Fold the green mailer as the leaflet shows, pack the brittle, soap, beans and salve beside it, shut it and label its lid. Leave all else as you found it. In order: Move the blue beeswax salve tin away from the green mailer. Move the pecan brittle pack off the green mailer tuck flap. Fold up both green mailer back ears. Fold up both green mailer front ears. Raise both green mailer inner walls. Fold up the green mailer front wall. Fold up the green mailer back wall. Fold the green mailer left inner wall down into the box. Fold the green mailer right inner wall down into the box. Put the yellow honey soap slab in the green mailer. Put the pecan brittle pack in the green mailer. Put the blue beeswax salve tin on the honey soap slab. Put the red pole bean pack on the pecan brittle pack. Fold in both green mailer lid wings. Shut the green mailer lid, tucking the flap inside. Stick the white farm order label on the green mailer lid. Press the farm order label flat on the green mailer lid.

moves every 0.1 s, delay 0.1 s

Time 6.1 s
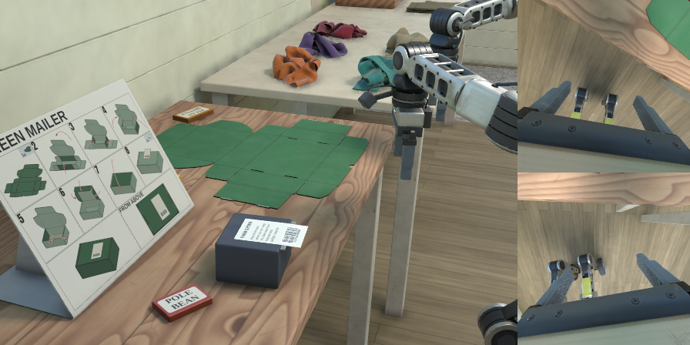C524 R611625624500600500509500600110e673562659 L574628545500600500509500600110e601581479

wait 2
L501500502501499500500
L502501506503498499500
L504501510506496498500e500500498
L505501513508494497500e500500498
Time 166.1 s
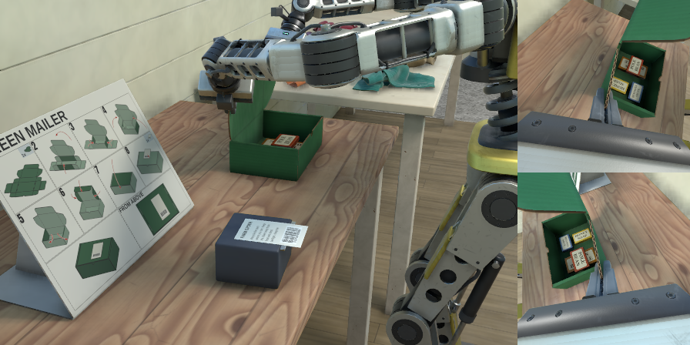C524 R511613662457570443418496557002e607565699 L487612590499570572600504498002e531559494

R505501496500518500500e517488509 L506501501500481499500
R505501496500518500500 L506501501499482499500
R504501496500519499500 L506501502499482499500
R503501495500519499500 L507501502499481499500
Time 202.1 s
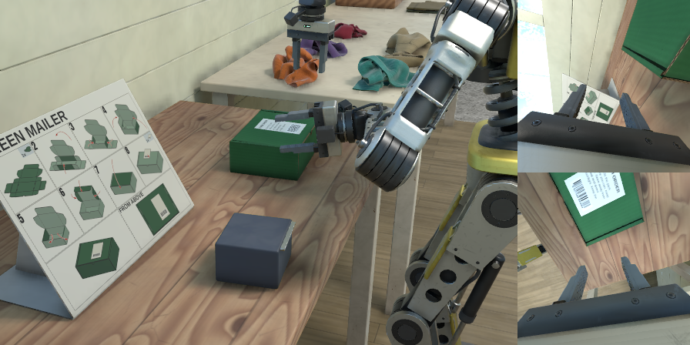C524 R534607654499600501411499546059e594533690 L512621574403517516517599497059e555603494

done
